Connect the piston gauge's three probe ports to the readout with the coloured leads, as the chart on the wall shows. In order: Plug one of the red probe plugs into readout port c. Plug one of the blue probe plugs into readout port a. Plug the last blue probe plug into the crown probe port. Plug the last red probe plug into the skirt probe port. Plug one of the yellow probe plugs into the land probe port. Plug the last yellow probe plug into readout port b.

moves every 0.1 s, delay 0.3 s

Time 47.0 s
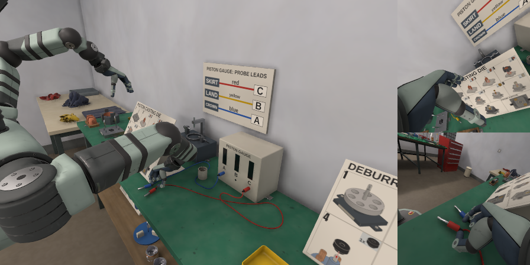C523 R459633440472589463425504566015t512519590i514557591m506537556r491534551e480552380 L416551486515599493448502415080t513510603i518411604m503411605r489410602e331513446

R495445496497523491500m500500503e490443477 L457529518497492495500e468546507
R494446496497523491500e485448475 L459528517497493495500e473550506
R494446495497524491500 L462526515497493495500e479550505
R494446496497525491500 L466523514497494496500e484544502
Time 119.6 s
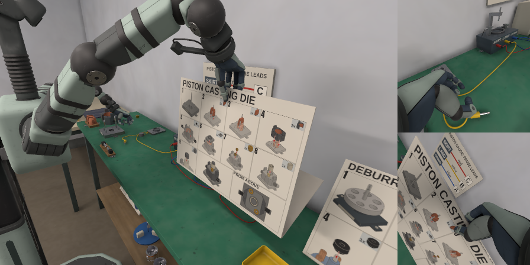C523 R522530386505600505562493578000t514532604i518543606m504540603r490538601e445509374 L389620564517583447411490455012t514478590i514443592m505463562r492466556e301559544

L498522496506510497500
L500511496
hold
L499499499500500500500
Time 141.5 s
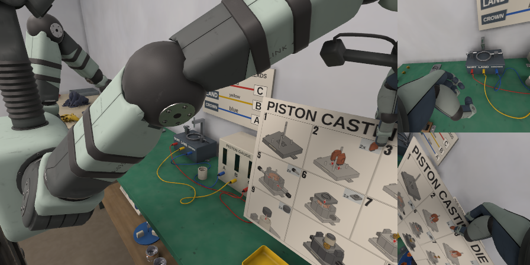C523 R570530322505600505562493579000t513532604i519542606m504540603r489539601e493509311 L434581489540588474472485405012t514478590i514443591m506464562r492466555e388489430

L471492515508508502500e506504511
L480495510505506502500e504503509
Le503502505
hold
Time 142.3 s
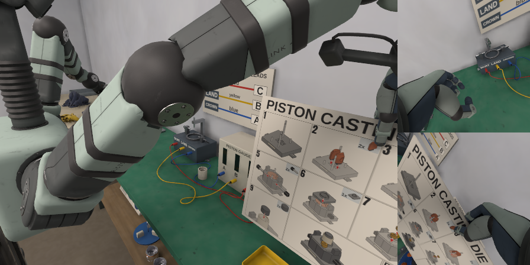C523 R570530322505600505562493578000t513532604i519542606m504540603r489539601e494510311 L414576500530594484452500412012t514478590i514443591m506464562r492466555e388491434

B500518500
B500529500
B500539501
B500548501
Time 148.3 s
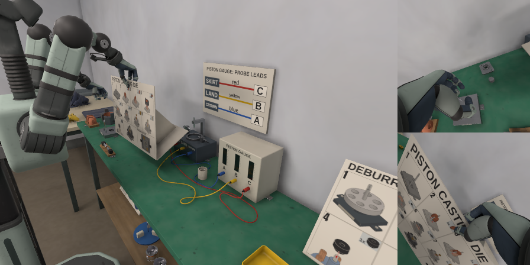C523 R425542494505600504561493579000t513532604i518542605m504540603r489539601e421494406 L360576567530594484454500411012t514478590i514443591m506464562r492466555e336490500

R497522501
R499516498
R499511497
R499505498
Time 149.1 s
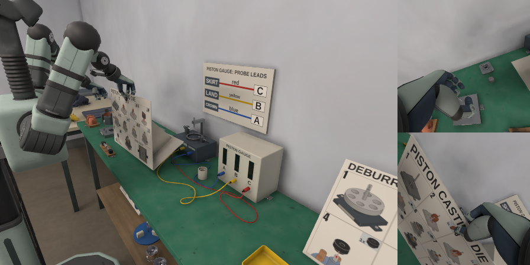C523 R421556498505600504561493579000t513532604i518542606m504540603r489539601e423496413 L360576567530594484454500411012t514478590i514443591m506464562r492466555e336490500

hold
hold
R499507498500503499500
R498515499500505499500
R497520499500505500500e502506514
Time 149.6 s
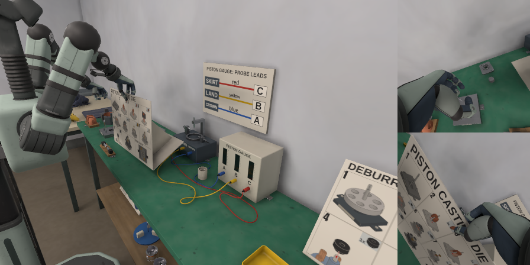C523 R421556498505600504561493579000t513532604i518542606m504540603r489539601e423496413 L360576567530594484454500411012t514478590i514443591m506464562r492466555e336490500

R498519499500504500500
R499517498
R499513498
R499507498
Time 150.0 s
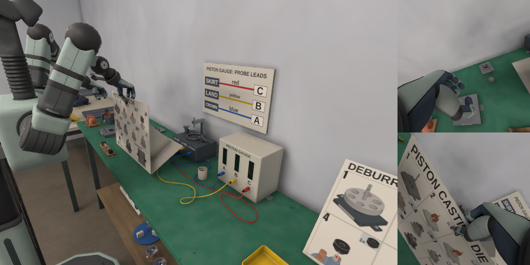C523 R420563498506600504565494575000t513532604i518542606m504540603r489539601e423498418 L360576567530594484454500411012t514478590i514443591m506464562r492466555e336491500

hold
Rt504540473m501485490
hold
R500499498
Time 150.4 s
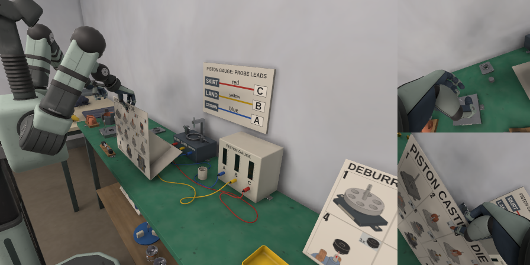C523 R420568498506600504566494575000t513532604i518542606m504540603r489539601e423499419 L360576567530594484454500411012t514478590i514443591m506464562r492466555e336491500

R500501498
R500502498
R500503498
R499503498
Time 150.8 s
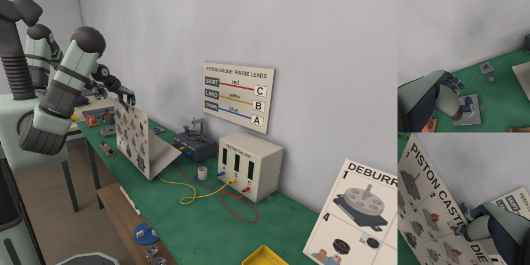C523 R420568498506600504566494575000t513532604i518542606m504540603r489539601e423499419 L360576567530594484454500411012t514478590i514443591m506464562r492466555e336491500

R499503498
R500503498
R500504498
R500503498
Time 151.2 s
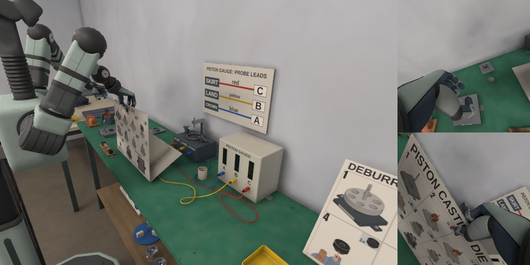C523 R420570498506600504566494575000t513532604i518542606m504540603r489539601e424499420 L360576567530594484454500411012t514478590i514443591m506464562r492466555e336491500

R500499498
hold
R500499499
hold
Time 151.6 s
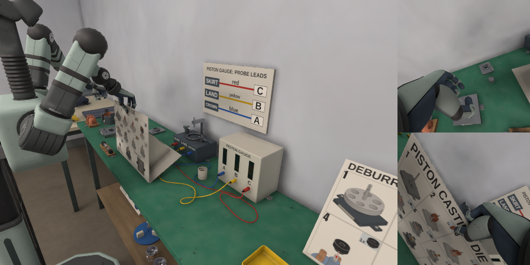C523 R420571498506600504566493575000t513532604i518542606m504540603r489539601e424499420 L360576567530594484454500411012t514478590i514443591m506464562r492466555e336491500

hold
hold
R504499502499500502500
R509500507497500504500
R516502512495500506500
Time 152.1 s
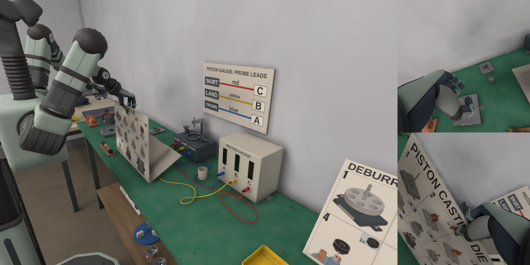C523 R420571498506600504566494575000t513532604i518542606m504540603r489539601e424499421 L360576567530594484454500411012t514478590i514443591m506464562r492466555e336491500

R520504515494500508500
R523505516493500509500
R523507517493500509500
R523509517493500509500
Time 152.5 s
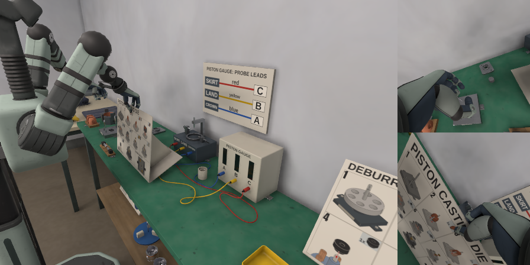C523 R426572503497600497566504575000t513532604i518542606m504540603r489539601e427503423 L360576567530594484454500411012t514478590i514443591m506464562r492466555e336491500

R521510516493500509500
R519510515494500509500
R517511513494500508500
R515509510495500506500
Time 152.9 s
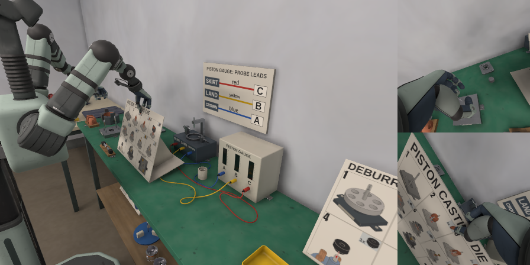C523 R436576510483598486565522573000t513532604i518542606m504540603r489539601e429509432 L360576567530594484454500411012t514478590i514443591m506464562r492466555e336491500

R511507508497500504500
R506504504499500502500
hold
R501502497
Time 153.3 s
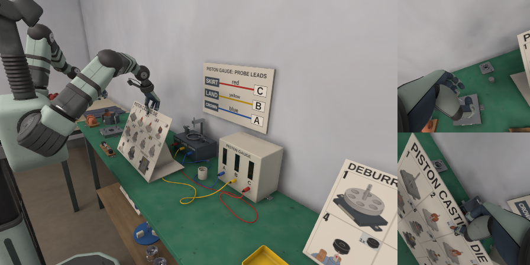C523 R442579515475594479562533571000t513532604i518542606m504540603r489539601e428514439 L360576567530594484454500411012t514478590i514443591m506464562r492466555e336490500

hold
hold
R501502498500501500500t501530483i498484492m501489492r501499500
Rt500510497i499495498m500497498r500499500
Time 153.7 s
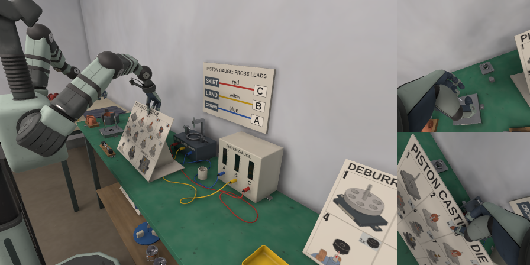C523 R442580516473594478561534571000t513532604i518542605m504540603r489539601e428516441 L360576567530594484454500411012t514478590i514443591m506464562r492466555e336490500

R501501497t500499500i500501500m500501500r500501500
hold
Rt500500499i500501500m500501500r500502500
R500499498t499500499i500501500m500501500
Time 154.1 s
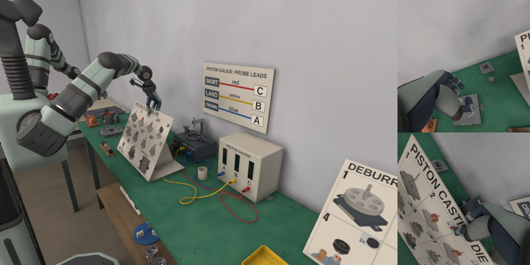C523 R442580516473594478561534571000t513530604i518543606m503541603r490539601e427516441 L360576567530594484454500411012t514478590i514443591m506464562r492466555e336491500

R503492501501499499500t499498499i500503500m500503500r500504500
R506485503502498498500t499494500i500508500m500508501r500508500
R508479505503497498500t499490501i500512500m500512502r500511500
R510477504503497498500t500490501i500513500m500514502r500514501
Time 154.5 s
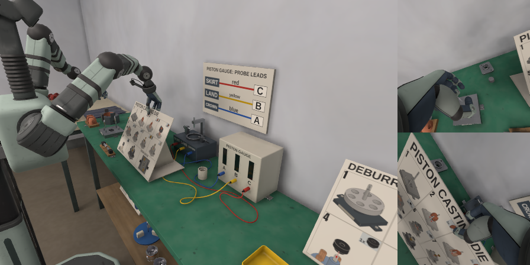C523 R443579516473594478561534571002t513529604i518545606m504542603r490541601e427516441 L360576567530594484454500411012t514478590i514443591m506464562r492466555e336491500

R511475493503497498500t500490500i500513500m500514501r500515501
R511476479503498498500t500490500i500511500m500513500
R510481461t500494500r500510500
R507486448501499500500t500497500e524483451
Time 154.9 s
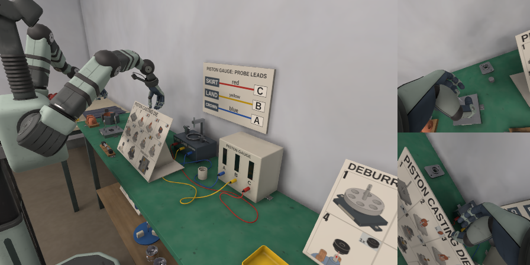C523 R447572518477595480559530575024t513520605i518556606m503555605r490553602e425515442 L360576567530594484454500411012t514478590i514443591m506464562r492466555e336490500

R504489446e523488451
R503491452r500502500
R502493463
R501495475
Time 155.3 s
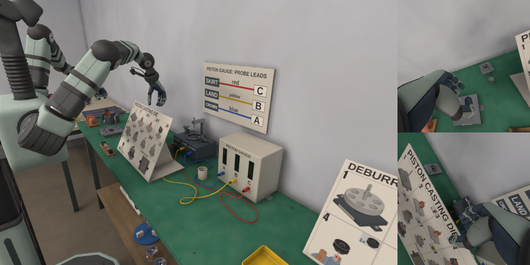C523 R451564499478596483559527576040t513513604i518565606m503566605r489565602e434506421 L360576567530594484454500411012t514478590i514443591m506464562r492466555e336490500

R500497487
R500499495
hold
hold
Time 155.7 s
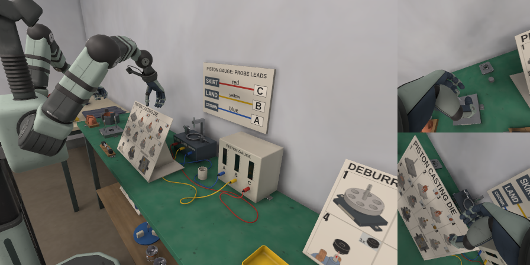C523 R452561488478596483558527577041t513512604i518565606m503566605r489566602e436504410 L360576567530594484454500411012t514478590i514443591m506464562r492466555e336491500

hold
hold
hold
hold
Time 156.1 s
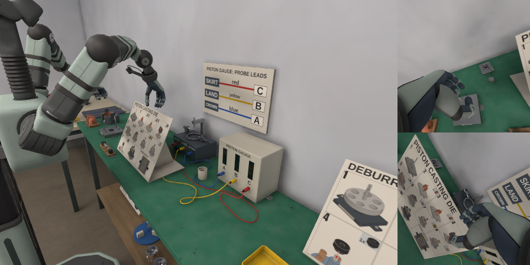C523 R452561488478596482558527576041t513512604i518565606m503566605r489566602e436504410 L360576567530594484454500411012t514478590i514443591m506464562r492466555e336491500

hold
hold
hold
hold
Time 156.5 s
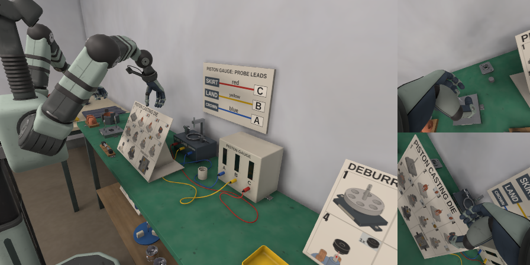C523 R452561488478596482558527576041t513512604i518565606m503566605r489566602e436504410 L360576567530594484454500411012t514478590i514443591m506464562r492466555e336491500

hold
hold
hold
hold
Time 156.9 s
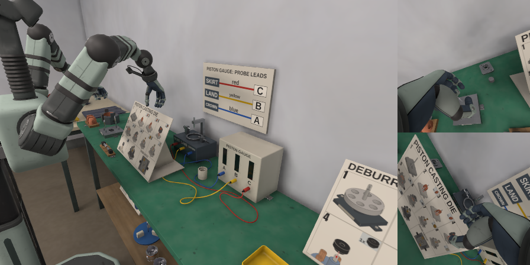C523 R452561488478596482558527576041t513512604i518565606m503566605r489566602e436504410 L360576567530594484454500411012t514478590i514443591m506464562r492466555e336491500

done
